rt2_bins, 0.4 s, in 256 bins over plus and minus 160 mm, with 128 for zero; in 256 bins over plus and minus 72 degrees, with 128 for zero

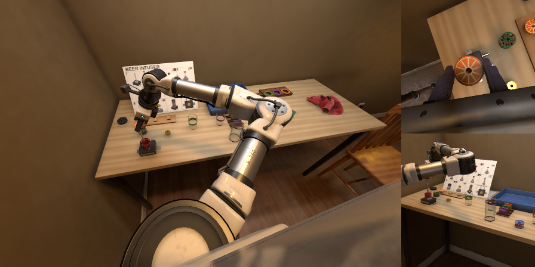R 711 104 193, 13 50 -85, 97 -26 0, 48. Camera 244 -23 599, 63 -20 -75, -30 -95 0

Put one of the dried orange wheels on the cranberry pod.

0 131 138 121 128 128 128 151
